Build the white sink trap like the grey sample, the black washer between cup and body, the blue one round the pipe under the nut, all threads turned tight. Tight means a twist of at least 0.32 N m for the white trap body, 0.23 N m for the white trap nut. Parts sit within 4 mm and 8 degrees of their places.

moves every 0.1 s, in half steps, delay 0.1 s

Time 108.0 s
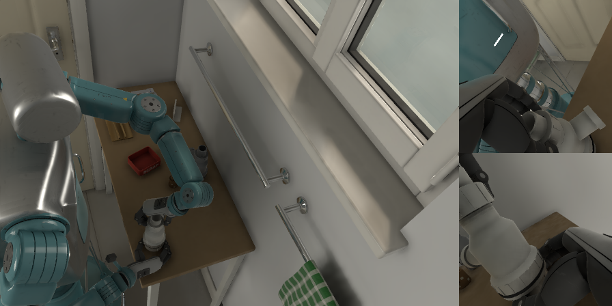C551 R490798385505531595600500495051t515512624i521578625m504579625e420756290 L489765387500600500600500499046t515486624i520424626m504425626e475705438

L499500501500420500500t500506500i500493500m500492500
L499500499500402500500t499503500e479510588
L499500499500390500500t499501500i501496500
L499500499499388501500e465502600
L500500497499390501500t500499500
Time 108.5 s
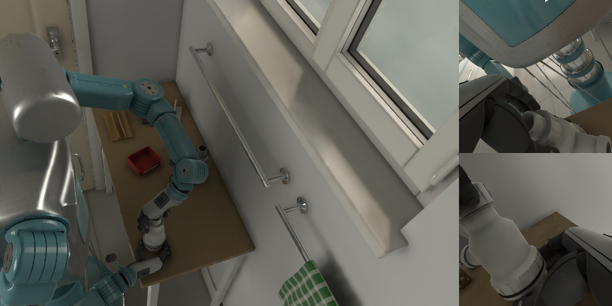C551 R490798385505531595600500495051t515512624i521578625m504579625e420756290 L489765387501600501569499573058t515490624i521417626m504417626e471708457

L500500497500394500500
L499500499499400499500
L500500500499410499500
L500500497499416501500e482496530
L500500497499416501500
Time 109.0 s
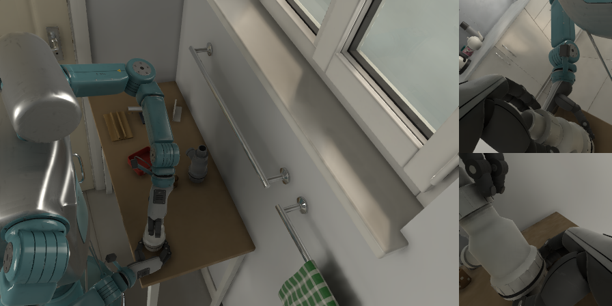C551 R490798385505531595600500495051t515512624i521578625m504579625e420756290 L489765386500600501487499599057t515490624i521417626m504417626e463704475

L501500499500414500500
L501500499499410499500
L504498499499400499500
L504498499499390499500
L506498500501386499500
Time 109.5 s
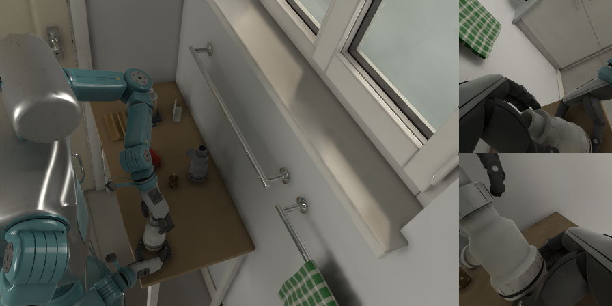C551 R490798385505531595600500495051t515512624i521578625m504579625e420756290 L489765386499600500418499557057t515490624i521417626m504417626e460714475

L506500500501392499500e520554408
L503500500501408499500
L501500501501430499500
L500502500503462500500
L500502500
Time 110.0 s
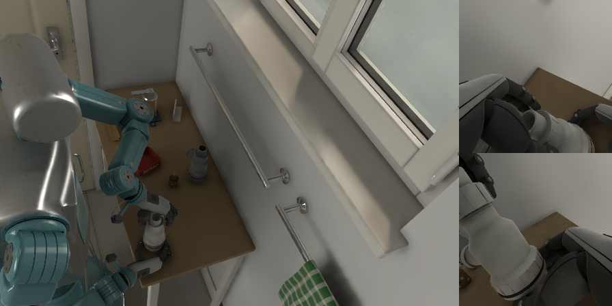C551 R490798385505531595600500495051t515512624i521578625m504579625e420756290 L490765386500600499402500481057t515490624i521417626m504417626e463727455

hold
hold
L500500500500504500500t500499500i500501500m500502500
L501500501500506500500t500495500i500505500m500505500
L501500501500508500500
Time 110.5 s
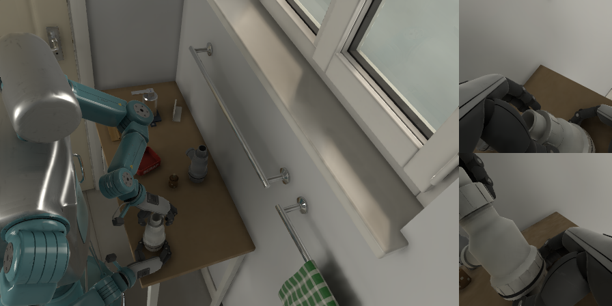C551 R490798385505531595600500495051t515512624i521578625m504579625e420756290 L490765386500600500402500481057t515489624i521418626m504418626e463728453

L500500500500508500500t500495500i500505500m500506500
L500500500500508500500t500496500i500505500m500506500
L500500500500510500500t500496500i500506500m500506500e503490511
L500500500499514501500t500501500i500506500m500506500e502486516
L500500500500524500500t499500500i500501500m500501500
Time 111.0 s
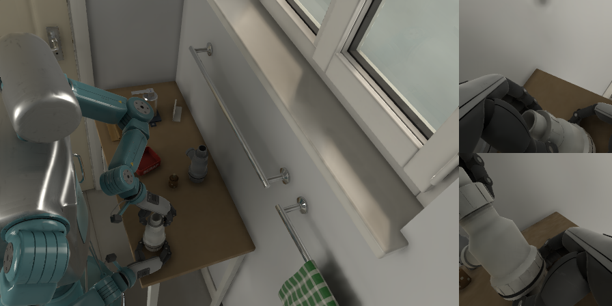C551 R490798385505531595600500495051t515512624i521578625m504579625e420756290 L490765386500600500401500489044t516485625i521425626m504425626e463727456

L497502500500542500500t500493499i500504499m501502499
L497502500500560500500t500484497i499507498m501503498
L499500501499582501500t500480497i499511498m501506498
L497500500499602501500t500482497m500506498e484444577
L497500500500612500500i500512498m500508498
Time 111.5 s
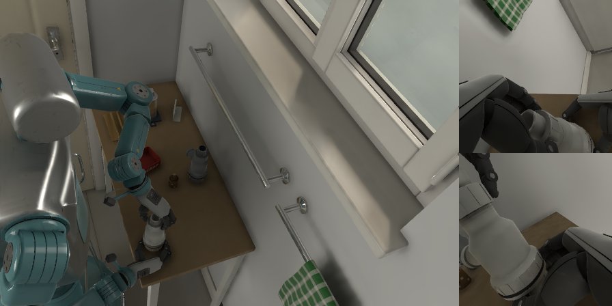C551 R490798385505531595600500495051t515512624i521578625m504579625e420756290 L489765386500600500409500541042t516483624i521426625m504426625e461721467

L499502501500610500500t500483497
L499500501499600501500e512418520
L500500503499588501500
Rt504541488i499474494m501486496 L503500503499580501500
L501500501500578500500
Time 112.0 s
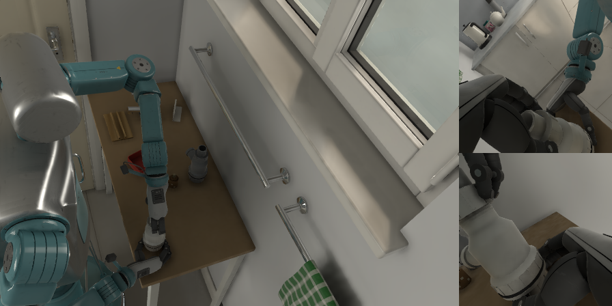C551 R490797385505531595600500495051t515512624i521578625m504579625e420756290 L489765386500600500475500597042t516483624i521426626m504426625e462702477

L501500501500580500500e515526470
L499500501500588500500
L499500501500600500500
L500500500500608500500
L500500500500612500500
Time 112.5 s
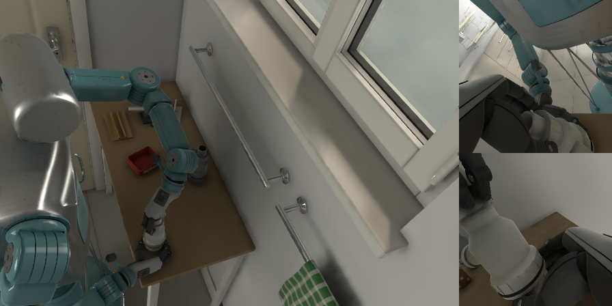C551 R490798385505531595600500495051t516512624i521578625m504579625e420757290 L489765387500600500552500586042t516483624i522427626m504426625e467706468

L500500500500614500500e534492396
L501500501501614499500e525498394
L501500501501604499500
L501500501501588499500
L501500501501562499500
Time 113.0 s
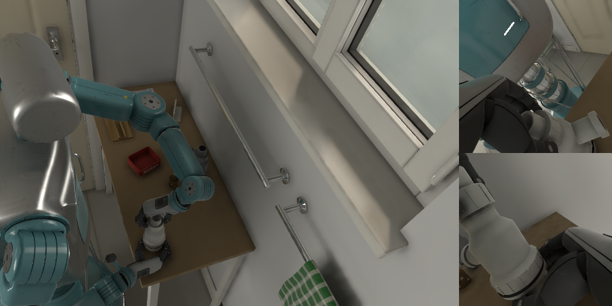C551 R490798385505531595600500495051t516512624i521578625m505579625e420756290 L489765387499600499600501506042t516483624i522427626m504426625e474707443

L500500500501530499500
hold
L500500500501502499500
hold
Lt500486498i499509498m500505499
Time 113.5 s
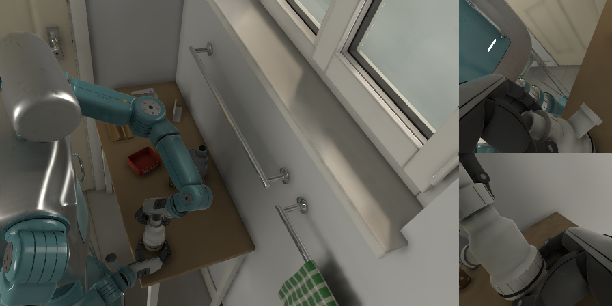C551 R490798385505531595600500495051t516512624i521578625m505579625e420756290 L489765387500600500599500486042t516483624i522427626m504426625e475706436

L500498500500496500500t500495499i500504499m500502499
L500500500500492500500t500501500i500499500m500499500
L500500500500484500500t500501500m500499500
L500500500500474500500t500501500i500498500m500498500
L500500500500456500500t500502500i500497500m500498500
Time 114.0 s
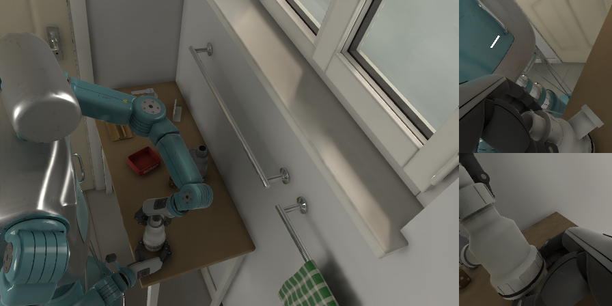C551 R490798385505531595600500495051t516512624i521578625m505579625e420756290 L489765387500600500600500494045t515485624i522425626m504425626e475706437

L500500500500436500500t500505500i500494500m500494500e494508552
L499500501500414500500t500505500i500493500m500493500
L500500500500398500500t500503500e477512592
L499500499499390501500
L499500499497388500500t500499500
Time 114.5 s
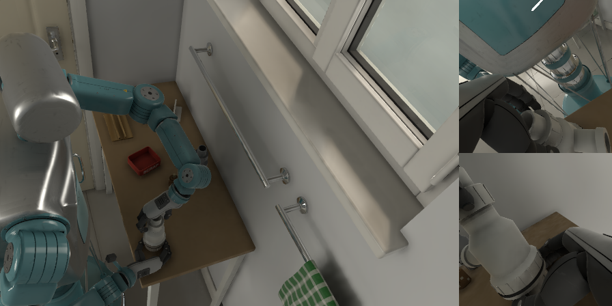C551 R490798385505531595600500495051t516512624i521578625m505579625e420757290 L489765387500600501580499561057t515490624i522418625m504418625e472709453

L499500499499390499500e460498590
L500500497500392500500
L500500497500398500500
L499500499497406500500e472498543
L499498499497410500500
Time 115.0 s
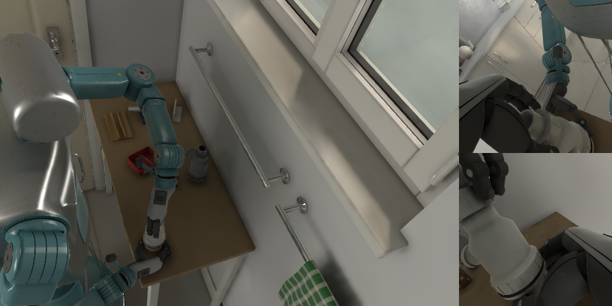C551 R490798385505531595600500495051t516512624i521578625m505579625e420756290 L489766386501600502496499600057t515489624i522417625m504417625e463708474

L499500499499408501500
L503500497500404500500
L504500499499398499500
L506498500499390499500
L506498500499386499500
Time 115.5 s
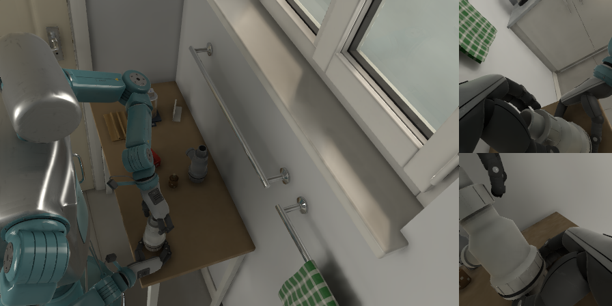C551 R490798385505531595600500495051t516512624i521578625m505579625e420756290 L489765386499600500422499562057t515489624i522417625m504417625e458716475

L504500499501388499500
L503500500501402499500
L501500501503422500500
L501500501503454500500e508514452
hold
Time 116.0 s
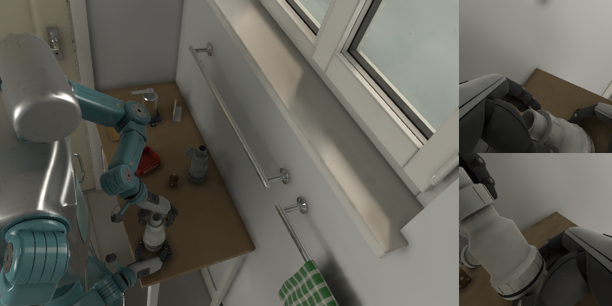C551 R490798385505531595600500495051t516512624i521578625m505579625e420756290 L490765386500600499402500483057t515489624i522417625m504417625e461731455

hold
hold
L499500499500500500500
Rt502541488m501487497
hold
L500502500500502500500t500495500i499505500m500505500
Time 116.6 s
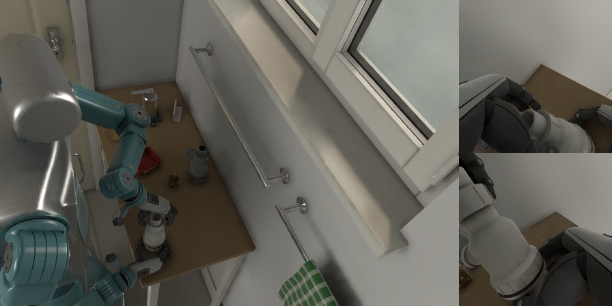C551 R490798385505531595600500495051t516512624i521578625m505579625e420756290 L490765386500600500402500479057t515489624i522417625m504417625e461731453

L501502501500504500500
L501500501500506500500t500495500i500505500m500505500
L500498500500508500500t500501500i500505500m500505500
L500500500500508500500t500501500i500505500m500505500
L500500500500508500500i500505500m500505500
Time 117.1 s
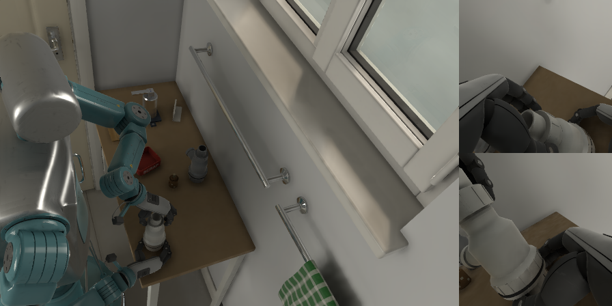C551 R490798385505531595600500495051t515512624i521578625m505579625e420756290 L490765386500600500401500483048t516486624i521423626m504423626e461731454

L500500500500512500500i500505500m500506500
L500500500500518500500i500501500m500506500
L499500501500530500500t500497500i500502500m500501500
L497500500500548500500t500489499i500505499m501501499
L497502500501570501500t500483498i500510498m501502498e492464565
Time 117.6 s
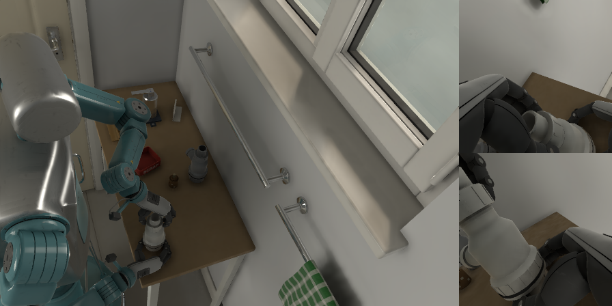C551 R490797385505531595600500495051t515512624i521578625m505579625e420756290 L490765386500600500400500499045t516488625i521427626m504429626e461729458

L499502499500592503500t500481497i500512497m501505498
L499502501499606501500t500483497
L497502503499612501500t501482497i499513497m500507498
L496500501499608501500e508424538
Rt504541488 L499500501499598501500e520420514
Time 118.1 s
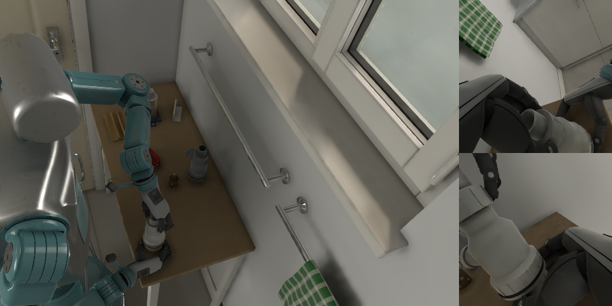C551 R490797385505531595600500495051t515512624i521578625m505579625e420756290 L489765386500600501431499572042t515484624i522427625m504428625e458717475

L501502501499588501500
L503500503499584501500
L500500503500586500500
L499500501500590500500
L497500500500600500500
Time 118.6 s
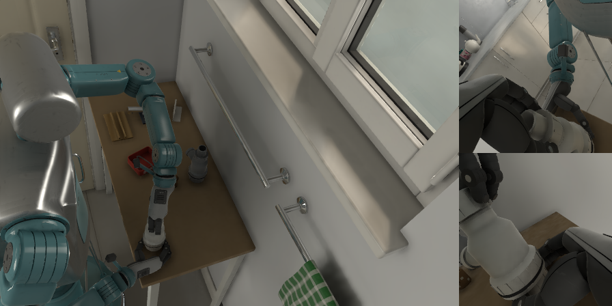C551 R490798385505531595600500495051t516512624i521578625m505579625e420756291 L489766387500600500505499600041t516485624i521428625m504428625e463705474

L499500501500610500500
L500500500500614500500
L501500501500612500500e537492399
L501500501500612500500
L501500501501608499500
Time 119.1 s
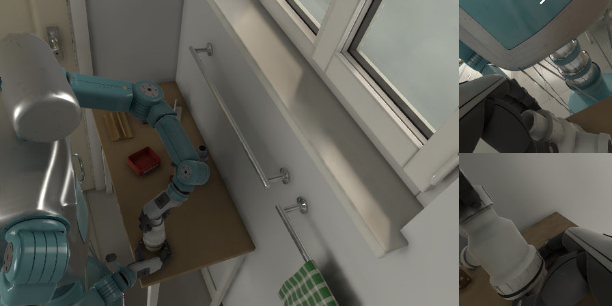C551 R490798385505531595600500495051t516512624i521578625m505579625e420756291 L489766387500600500585500553041t516485624i521428625m504429625e472708454

L501500501501592499500e516482421
L501500501501568499500
L501500501501536499500
hold
hold
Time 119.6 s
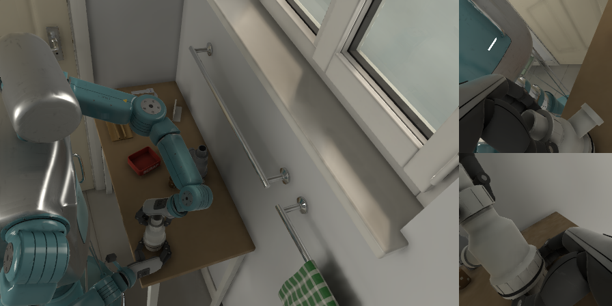C551 R490798385505531595600501495051t516512624i521578625m505579625e420756290 L489766387500600500599500486041t516485624i521428625m504429625e475705436

L501500501500496500500t500484498i499512498m500506499
L500500500500490500500t500493499i500505499m500503499
L500500500500482500500t500501500i500499500m500499500
L500500500500472500500t501501500
L500500500500454500500t501502500i500498500m500498500
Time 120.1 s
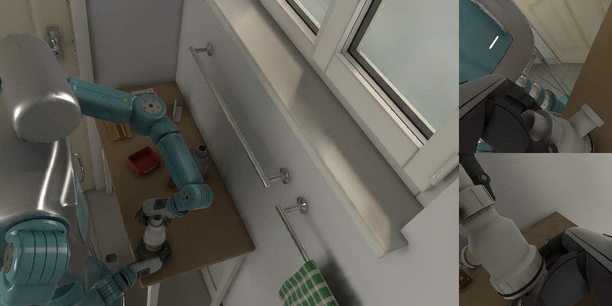C551 R490798385505531595600501495051t516512624i521578625m505579625e420756290 L489766387500600500600500492043t515486624i521427626m503428625e475705438

L500500500500436500500t501502500i500498500m500498500e492508554
L500500500500414500500t501504500i500496500m500497500
L499500499500398500500t500505500i500492500m500491500e476508594
L499500499499388501500t499502500m501491500
L499500499497388500500t499500500m501494500
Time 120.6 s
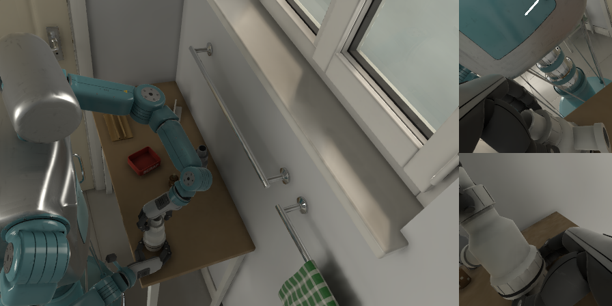C551 R490798385505531595600500495051t516512624i521578625m505579626e420756290 L489766387501600501584499554052t516490624i521422626m503423625e472707453

L499500499497392500500e462492588
L499500499500396500500
L500500497500402500500m500501500
L500500497499412499500e478490540
L499500499497416500500
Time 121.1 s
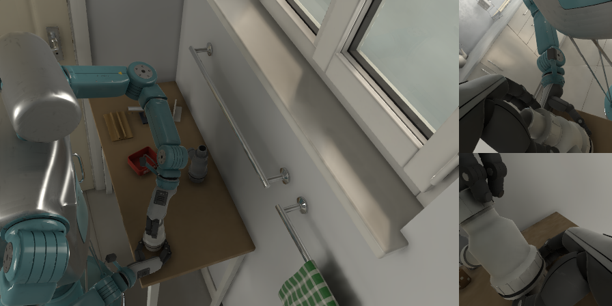C551 R490798385505531595600500495051t515512624i521578625m505579626e420756290 L489766387500600501505499600058t515490624i521417626m504417625e464704474

L499500499499416501500
L501498499500414500500
L504500499500406500500
L504500499499396499500
L504498499499388499500
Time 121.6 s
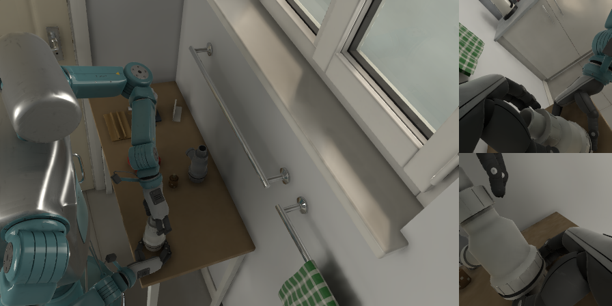C551 R490798385505531595600500495051t515512624i521578625m505579626e420756290 L489766386499600501433499575057t515490624i521417626m504417625e460711476

L504498499500386497500
L503500500501396499500
L501500501503414500500e516538418
L501500501503442500500
L501500501501472499500
